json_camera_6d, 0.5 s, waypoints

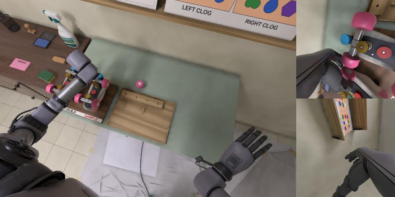R 369 165 547, 82 -18 54, 18 -82 -54, 96, tips 15 -12 123, 26 105 124, 5 106 125, -16 106 122, -40 102 103. L -373 -123 814, -68 40 61, -39 51 -77, 44, tips 15 -18 124, 23 -77 125, 5 -76 125, -12 -43 56, -28 -40 50. Base. Head 33 69. Camera 869, 0 -36 -93
{"right": {"position": [0.369, 0.165, 0.547], "rotation": [-0.546, -0.542, 0.639, 0.179, -0.821, -0.542], "gripper": 0.096, "thumb": [0.015, -0.012, 0.123], "index": [0.026, 0.105, 0.124], "middle": [0.005, 0.106, 0.125], "ring": [-0.016, 0.106, 0.122], "little": [-0.040, 0.102, 0.103]}, "left": {"position": [-0.373, -0.123, 0.814], "rotation": [0.619, 0.763, 0.187, -0.394, 0.508, -0.766], "gripper": 0.044, "thumb": [0.015, -0.018, 0.124], "index": [0.023, -0.077, 0.125], "middle": [0.005, -0.076, 0.125], "ring": [-0.012, -0.043, 0.056], "little": [-0.028, -0.040, 0.050]}, "base": [0.000, 0.000, 0.000], "head": [0.575, 1.201]}

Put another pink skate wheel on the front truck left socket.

{"right": {"position": [0.369, 0.165, 0.547], "rotation": [-0.546, -0.542, 0.639, 0.179, -0.821, -0.542], "gripper": 0.096, "thumb": [0.015, -0.012, 0.123], "index": [0.026, 0.105, 0.124], "middle": [0.005, 0.106, 0.125], "ring": [-0.016, 0.106, 0.122], "little": [-0.040, 0.102, 0.103]}, "left": {"position": [-0.382, -0.126, 0.814], "rotation": [0.619, 0.763, 0.187, -0.394, 0.508, -0.766], "gripper": 0.029, "thumb": [0.017, -0.040, 0.119], "index": [0.022, -0.065, 0.123], "middle": [0.005, -0.065, 0.122], "ring": [-0.012, -0.043, 0.055], "little": [-0.027, -0.039, 0.051]}, "base": [0.000, 0.000, 0.000], "head": [0.572, 1.200]}
